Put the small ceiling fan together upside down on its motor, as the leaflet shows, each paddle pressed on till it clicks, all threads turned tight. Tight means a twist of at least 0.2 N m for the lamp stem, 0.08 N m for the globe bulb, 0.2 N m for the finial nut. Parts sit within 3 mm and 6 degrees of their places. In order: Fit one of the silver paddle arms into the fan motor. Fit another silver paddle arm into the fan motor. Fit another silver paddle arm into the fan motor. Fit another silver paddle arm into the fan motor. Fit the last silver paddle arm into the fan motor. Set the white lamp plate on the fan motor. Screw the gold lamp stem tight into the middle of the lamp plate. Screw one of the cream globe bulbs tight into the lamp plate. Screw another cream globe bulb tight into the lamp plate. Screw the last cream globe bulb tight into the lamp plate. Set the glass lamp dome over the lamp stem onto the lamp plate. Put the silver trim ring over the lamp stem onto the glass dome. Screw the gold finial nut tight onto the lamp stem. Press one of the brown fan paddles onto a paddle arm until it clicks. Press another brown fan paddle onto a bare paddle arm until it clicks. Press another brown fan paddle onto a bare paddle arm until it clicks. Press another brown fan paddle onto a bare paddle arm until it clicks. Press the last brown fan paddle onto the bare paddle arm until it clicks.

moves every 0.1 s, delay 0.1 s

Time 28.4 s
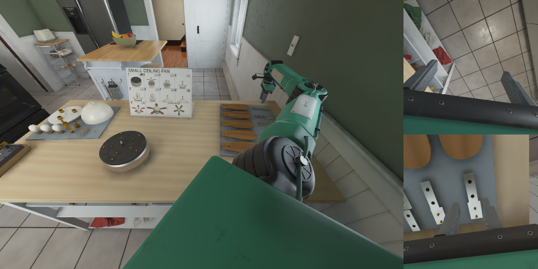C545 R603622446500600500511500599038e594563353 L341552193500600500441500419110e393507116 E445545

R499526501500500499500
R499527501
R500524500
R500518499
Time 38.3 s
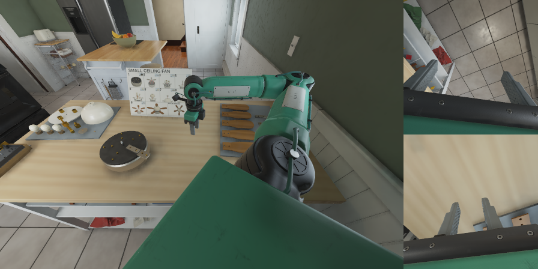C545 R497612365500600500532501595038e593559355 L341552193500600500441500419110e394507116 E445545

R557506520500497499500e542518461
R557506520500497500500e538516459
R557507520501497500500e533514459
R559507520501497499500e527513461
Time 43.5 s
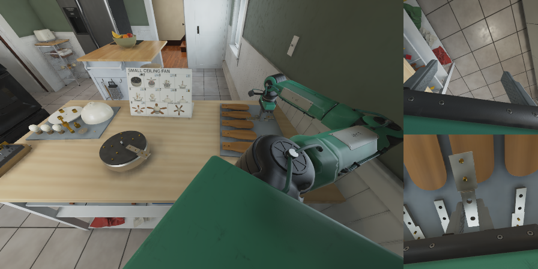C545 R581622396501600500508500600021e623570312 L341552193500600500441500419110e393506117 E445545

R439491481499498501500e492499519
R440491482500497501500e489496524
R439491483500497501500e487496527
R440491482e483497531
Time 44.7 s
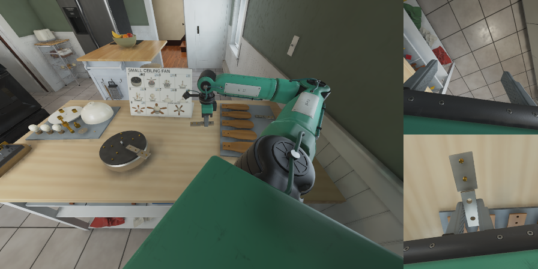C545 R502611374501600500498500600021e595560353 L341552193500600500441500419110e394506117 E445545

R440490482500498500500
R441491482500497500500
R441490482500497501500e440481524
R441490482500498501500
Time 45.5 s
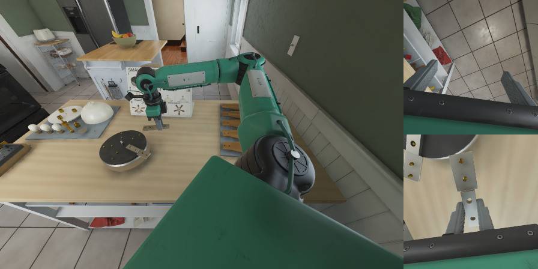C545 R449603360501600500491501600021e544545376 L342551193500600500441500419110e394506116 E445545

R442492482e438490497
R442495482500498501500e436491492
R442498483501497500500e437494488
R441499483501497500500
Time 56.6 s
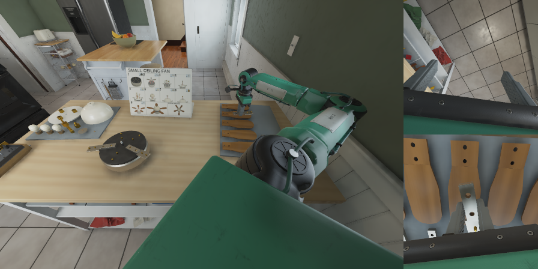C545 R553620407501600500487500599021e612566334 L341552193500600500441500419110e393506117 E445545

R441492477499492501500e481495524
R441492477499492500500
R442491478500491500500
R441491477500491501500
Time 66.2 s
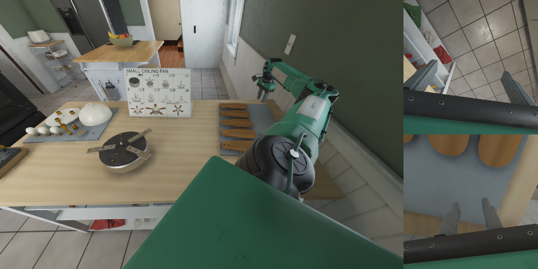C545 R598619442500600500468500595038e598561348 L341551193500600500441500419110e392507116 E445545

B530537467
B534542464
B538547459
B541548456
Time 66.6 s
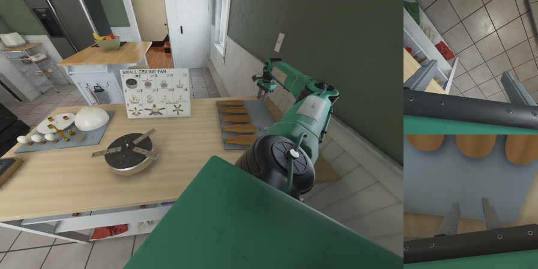C545 R598618442500600500468500595038e599561349 L341551193500600500441500419110e393506117 E445545

B543551454
B543551455
B542551455
B540549457
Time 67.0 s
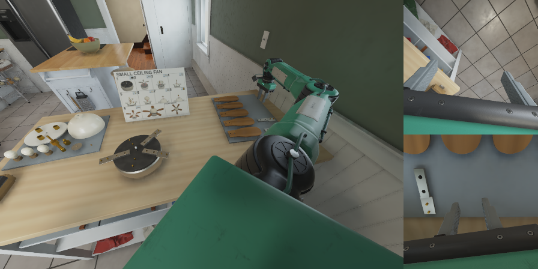C545 R599618442500600500468500595038e601561352 L341552193500600500441500419110e398506116 E445545

B537545460
B534540464
B529535469
B523529475
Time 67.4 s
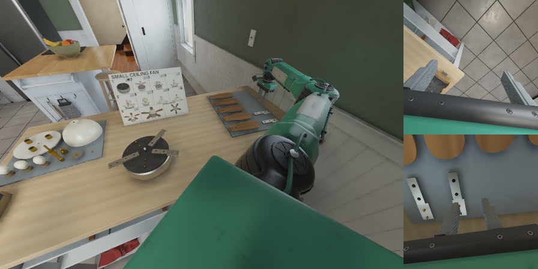C545 R599618442500600500468500595038e601561351 L341552193500600500441500419110e397506116 E445545

B517521481
B510513488
B504506495
hold
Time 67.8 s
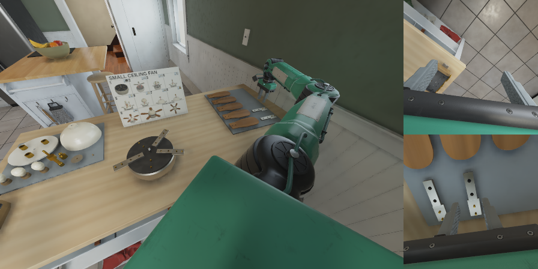C545 R599618442500600500468500595038e601561349 L342552193500600500441500419110e395507117 E445545

hold
hold
hold
hold
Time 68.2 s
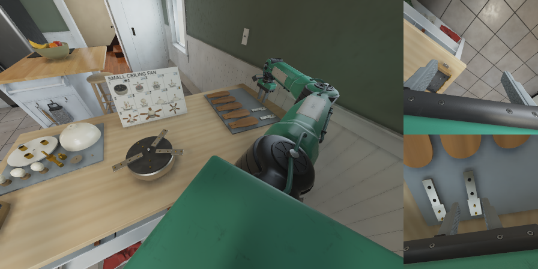C545 R599618442500600500468500595038e599561349 L341551193500600500441500419110e393506116 E445545

hold
hold
hold
hold
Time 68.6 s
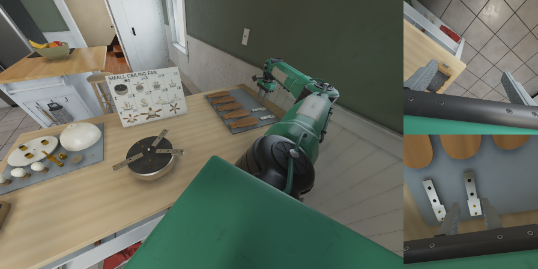C545 R599618442500600500468500595038e599561349 L341551193500600500441500419110e393506117 E445545

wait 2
R500499499e499495501 Le499497500
Re499491501 Le498494499
Re499488501 L500501498e497492498
R500499498e499486501 Le497492498
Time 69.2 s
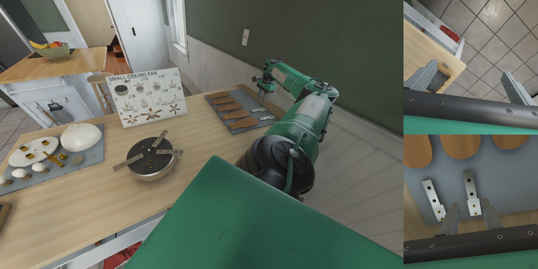C545 R599620442500600500468500595038e599561349 L341553193500600500441500419110e393507116 E445545

Re498484501 Le497490498
Re498483502 L501500498e497489498
Re497480503 Le497488498
R500499499e496480503 Le497488498
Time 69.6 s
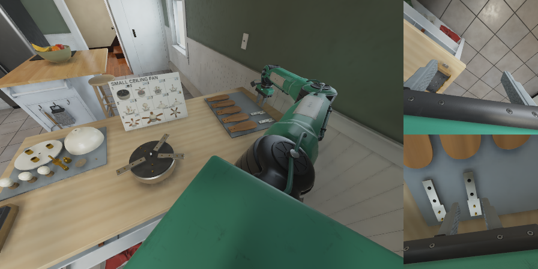C545 R599628442500600500469500595038e599562350 L341561193500600500441500419110e392510115 E445545

Re496481504 Le496488498
Re495480504 Le496487498
Re495479504 Le497487499
Re495481505 Le497488499
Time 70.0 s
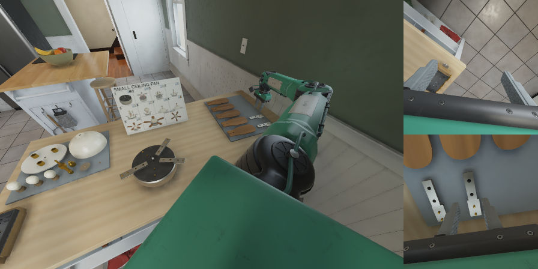C545 R599638442500600500468500595038e597561352 L341571193500600500441500419110e390514114 E445545

R500498499e495484504 L501499498e497490499
Re495486504 Le498491500
Re496489503 Le498493500
L500498499
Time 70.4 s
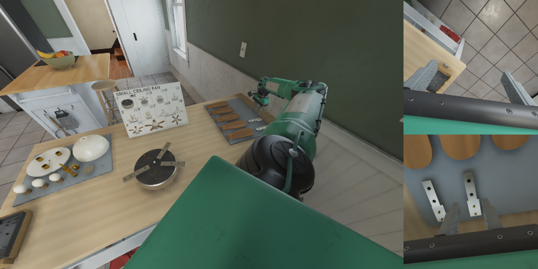C545 R599644442500600500468500595038e595561353 L341577193500600500441500419110e389516113 E445545

R500497499 L500498499
hold
hold
hold
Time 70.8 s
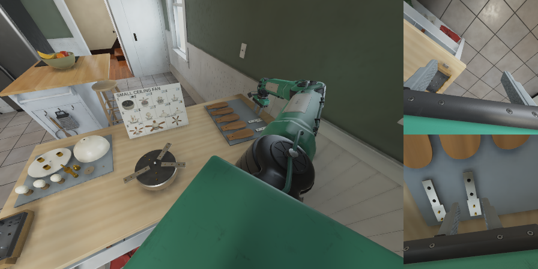C545 R599645442500600500468500595038e595562353 L341578193500600500441500419110e389517113 E445545

R500499498
R500506498e495495504
R500513498e491493508
R500516498500500499500e489495510
R500515498
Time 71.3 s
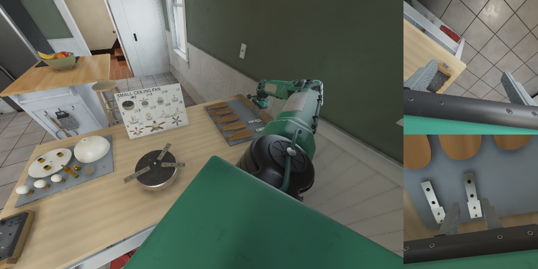C545 R599649442500600500468500595038e593561355 L341579193500600500441500419110e389517114 E445545

R500508498
hold
hold
hold
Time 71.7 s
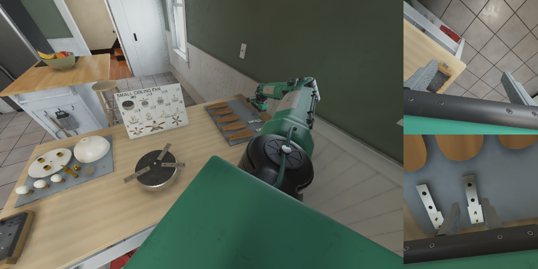C545 R599653442501600500469500595038e590560357 L341579193500600500441500419110e389517113 E445545

hold
hold
hold
R499498498
hold
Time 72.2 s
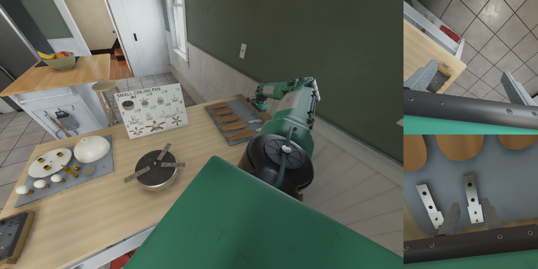C545 R599653442501600500469500595038e590560357 L341579193500600500441500419110e389517113 E445545

hold
hold
R500507500500499500500
R500516501
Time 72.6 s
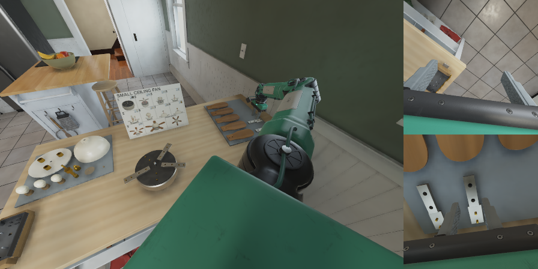C545 R598654442500600500468500595038e591560357 L341579193500600500441500419110e389517113 E445545

R500521501
R501521501500500500500e476509513
R501518500e481513511
R501514498e488511507
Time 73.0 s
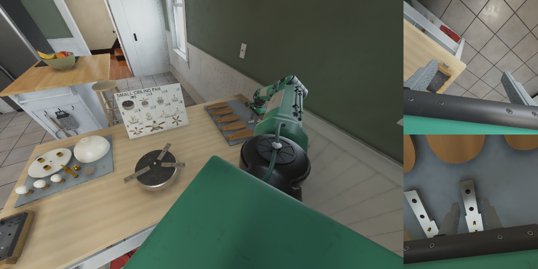C545 R599663442500600499468501595038e582561362 L341578193500600500441500419110e389517113 E445545

R501506498e495507503
hold
hold
hold
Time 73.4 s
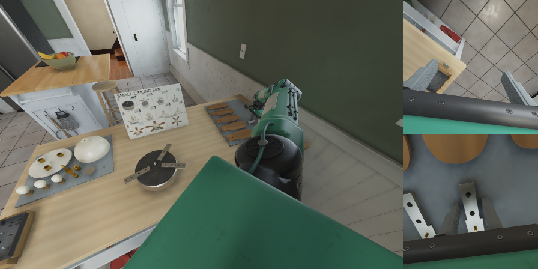C545 R599666442500600499468501595038e579565364 L341579193500600500441500419110e389517113 E445545

R500500499500500500462
hold
hold
R500500499
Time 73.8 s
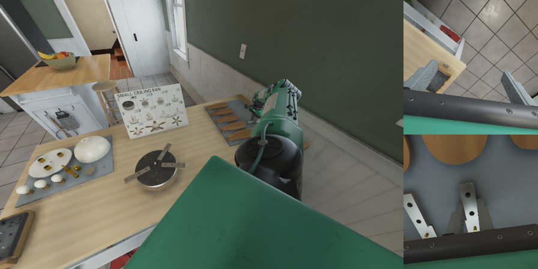C545 R599666442500600499468501595021e579566364 L341579193500600500441500419110e389517114 E445545

hold
hold
hold
R500488499
R499476498
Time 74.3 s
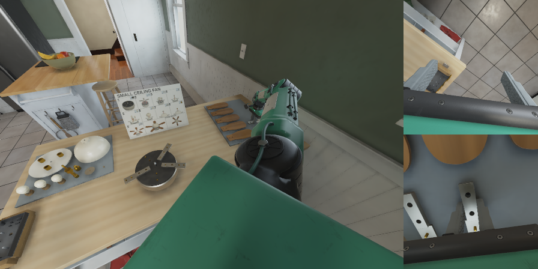C545 R599666442500600499468501595021e579565364 L341579193500600500441500419110e389517114 E445545

R491467491500503501500
R479465482499506501500
R465473475500510500500
R455483469500513500500
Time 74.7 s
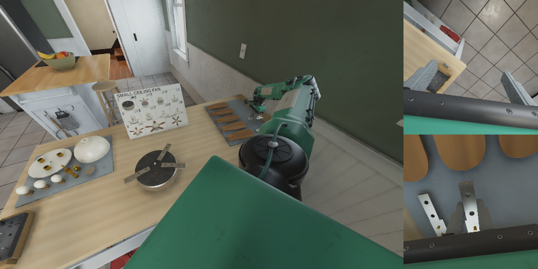C545 R594655439500600499472501596021e592558356 L341579193500600500441500419110e389517113 E445545

R450489466500514500500
R449491464500514500500
R449491463499514501500e510496490
R450491462499515501500e508497491
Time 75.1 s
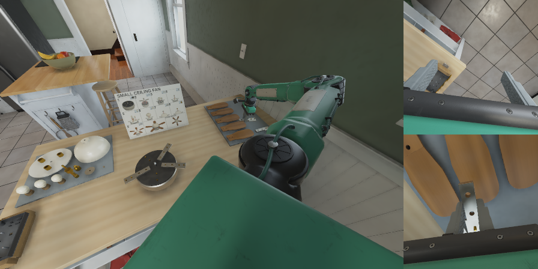C545 R570648424501600500495500600021e603554345 L341579193500600500441500419110e389517113 E445545

R451491462499515500500e504500496
R451491462499514500500
R452491462499514501500
R452492461499515501500
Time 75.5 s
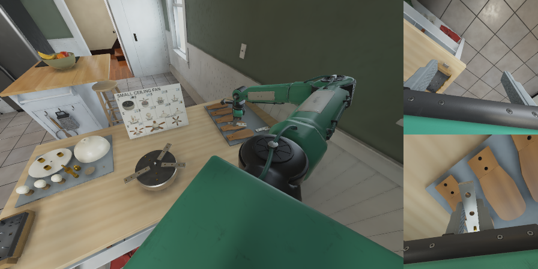C545 R551644410501600500514500599021e604553344 L341579193500600500441500419110e389517114 E445545

R452492461499515500500
R453491461500514500500
R454491461500514500500e489507512
R453491460499515501500
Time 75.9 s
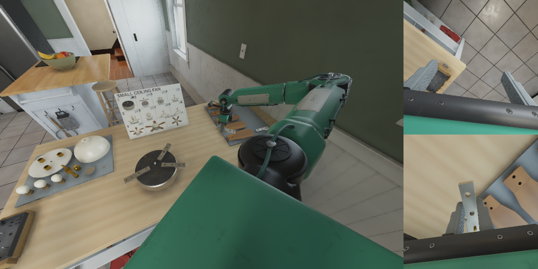C545 R529641394501600500535500594021e602553346 L341579193500600500441500419110e389517114 E445545

R453491460499515501500
R454491460500515500500
R455491460500514500500
R454490458499514500500
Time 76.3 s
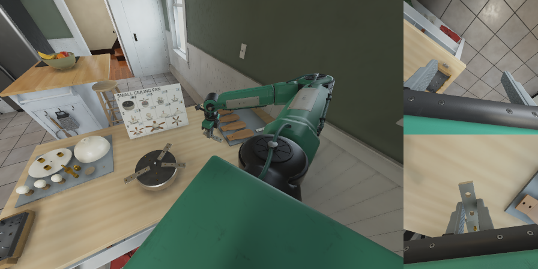C545 R508637377500600500555500583021e595556354 L341579193500600500441500419110e389517114 E445545

R455490458499515500500
R456491459500515500500
R457491459500514501500
R456491458500514501500e447509523
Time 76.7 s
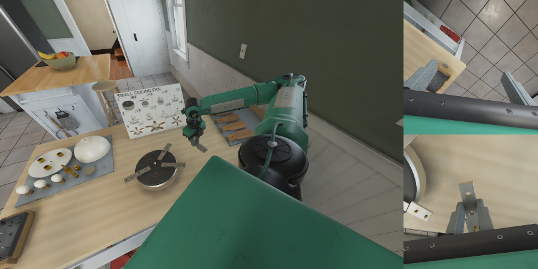C545 R486633357501600500574499567021e574561367 L341579193500600500441500419110e389517113 E445545

R457492457499515500500e443506522
R457493456499515500500
R458495456500514500500
R459497456500514500500
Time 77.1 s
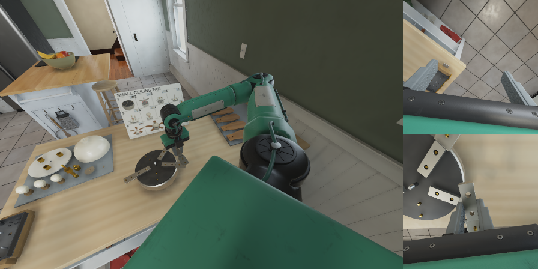C545 R468629341500600500586500552021e555563374 L342578193500600500441500419110e390517113 E445545

R462505459500514500500
R467512465500512501500
R476515475500508501500e459510497
R485515483499505501500
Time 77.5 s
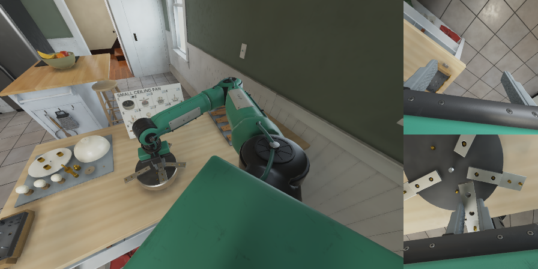C545 R450633323501600500595499532021e524569377 L342578193500600500441500419110e390517113 E445545

R494509492499503501500
hold
R502499500
hold
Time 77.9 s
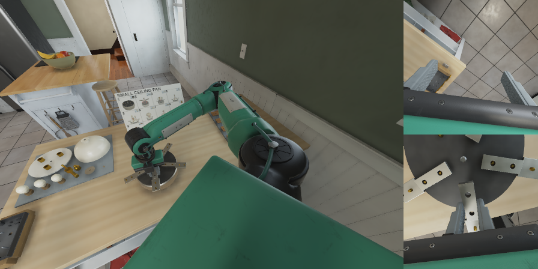C545 R447636320500600500596500529021e521571376 L342579193500600500441500419110e390517113 E445545

hold
hold
R502500501
hold
hold
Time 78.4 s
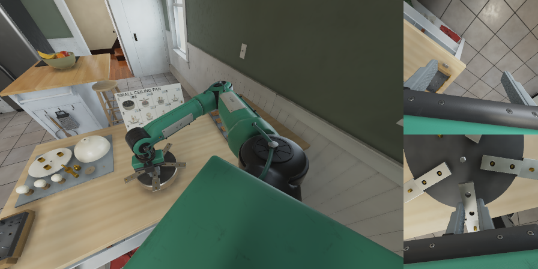C545 R447637320500600500596500529021e521571376 L342579193500600500441500419110e390517113 E445545

hold
R502507500
R502514500501500499500
R501516500
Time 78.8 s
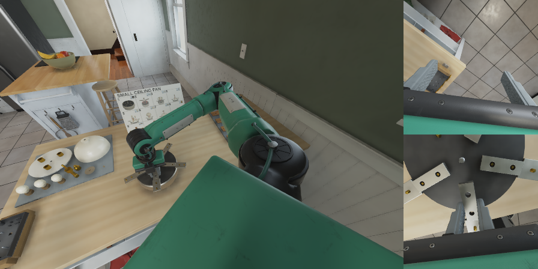C545 R448639320500600500596500529021e521572376 L342579193500600500441500419110e390517113 E445545

R500514500
R501511500
R502509500
hold
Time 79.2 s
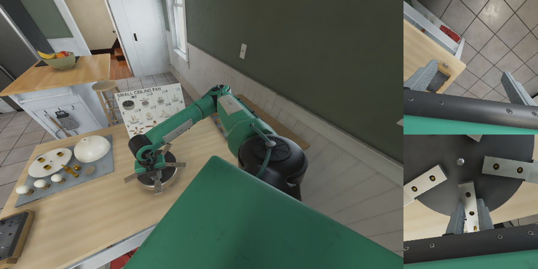C545 R447645320501600500596499529021e520575375 L342579193500600500441500419110e390517113 E445545

R501501500
hold
hold
R501501500500501500517
hold
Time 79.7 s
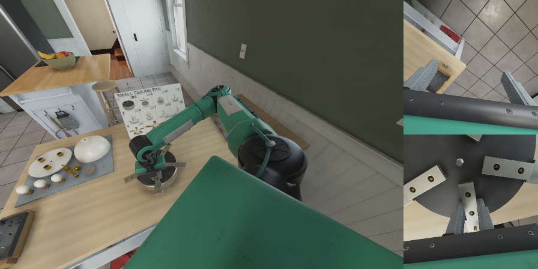C545 R447646320501600500596499528032e520576375 L342579193500600500441500419110e390517113 E445545

hold
hold
R501494500
R501481500
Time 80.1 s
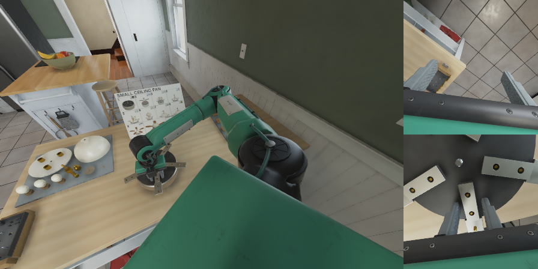C545 R447645320501600500596499528038e520576375 L342579193500600500441500419110e390517114 E445545

R506471505501501500500
R514467514500504500500
R526474526500508500500e540481505
R538488537500512500500e557483502
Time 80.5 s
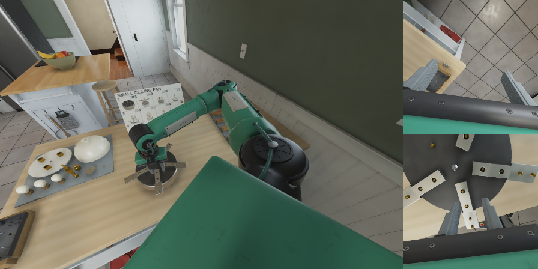C545 R452633325501600500597499524038e526571377 L342579193500600500441500419110e390517113 E445545

R544497543500514500500
R546500545500514500500
R547501543500514500500
R548502542500514500500
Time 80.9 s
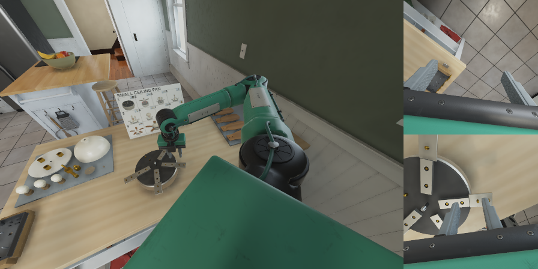C545 R473632345500600500600500501038e560564373 L342579193500600500441500419110e390517113 E445545

R549504542500515500500
R549505540500515500500
R550506539501515500500
R551507539501514499500
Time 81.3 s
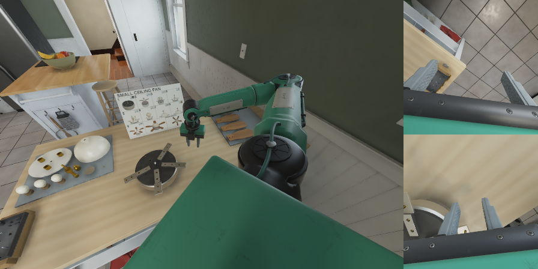C545 R494635363500600500598500478038e585558361 L342579193500600500441500419110e389517113 E445545

R551506538500514500500
R552506536500515500500e534492474
R553506534500515500500
R553506534501515500500
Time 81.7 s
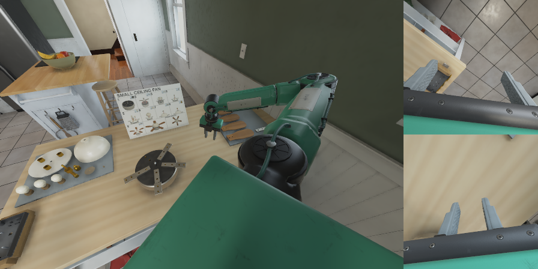C545 R514637377500600499591500460038e597554352 L341579193500600500441500419110e389517114 E445545

R554506533501515500500
R554506532500514500500
R555506530500514499500e514496483
R556506529500515499500e513497484
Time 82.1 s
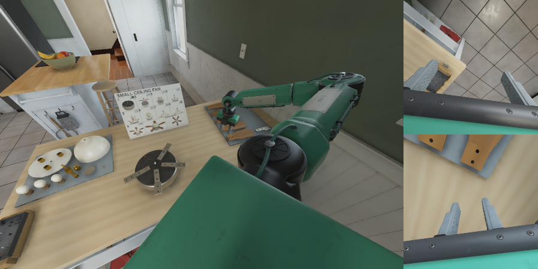C545 R538640391500600499580500440038e607550341 L341579193500600500441500419110e389517114 E445545

R556506529501515500500e511498486
R556506527501514500500e508497489
R558507526500515500500e505499493
R557509524500515500500e504502495
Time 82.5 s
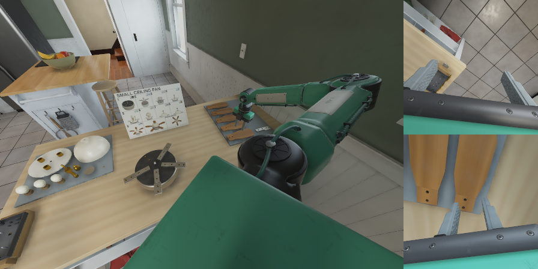C545 R563643403500600499565499424038e611549335 L341578193500600500441500419110e389516114 E445545

R557510523501514500500e501504500
R558512522501514499500e499504502
R556512520500513499500e497506504
R552512518500513500500
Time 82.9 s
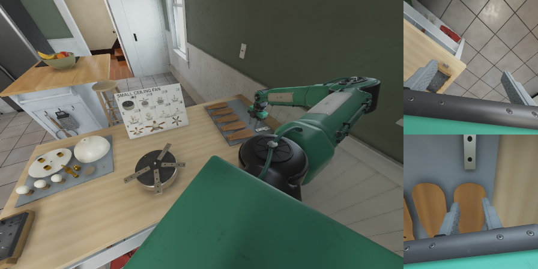C545 R588649413500600499546499411038e612551334 L341579193500600500441500419110e389517114 E445545

R543510515501511500500
R533507512501508499500
R521504506500505499500
hold
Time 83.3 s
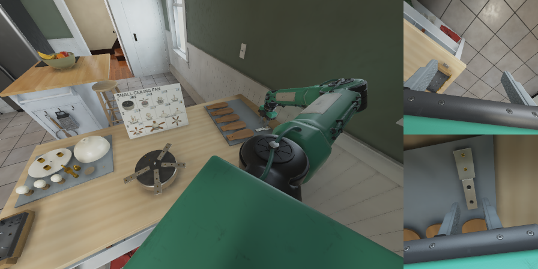C545 R606654420500600499532499405038e609554338 L341578193500600500441500419110e389517114 E445545

R502499499
hold
hold
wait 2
R499498498
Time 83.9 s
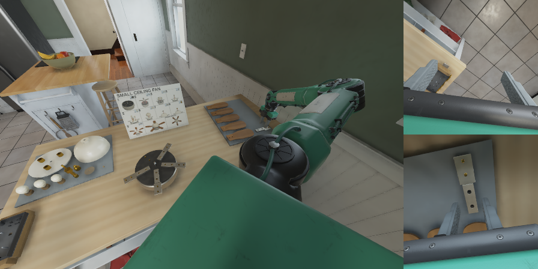C545 R607654420500600499532499405038e609554339 L341578193500600500441500419110e389517114 E445545

hold
R500499498
hold
hold
R500507499
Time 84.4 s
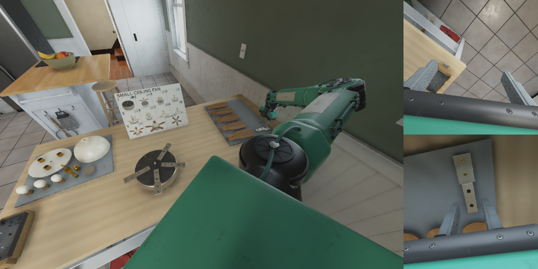C545 R606654419500600499532499405038e609554338 L341579193500600500441500419110e389517114 E445545

R499515500
R499519500e495509507
R499520500501499500500e494508508
R500518499e494504508
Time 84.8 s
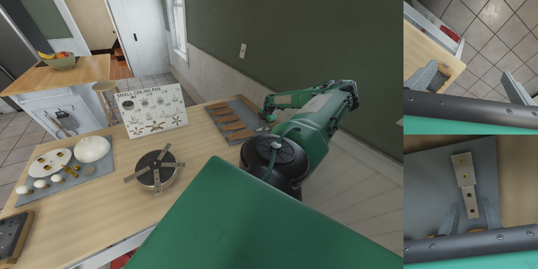C545 R606661420500600499532499405038e607556341 L341578193500600500441500419110e389517114 E445545

R500513499e494503508
R500506499e497502505
Re499500502
hold
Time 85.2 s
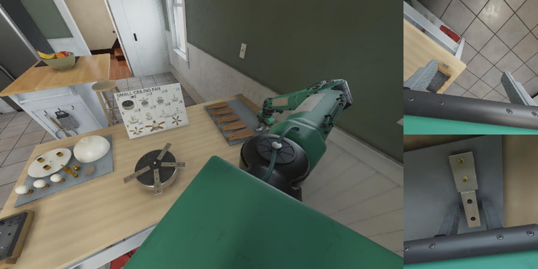C545 R606665420500600500533500405038e605557344 L341578193500600500441500419110e389517114 E445545

hold
R500499499500500500462
hold
hold
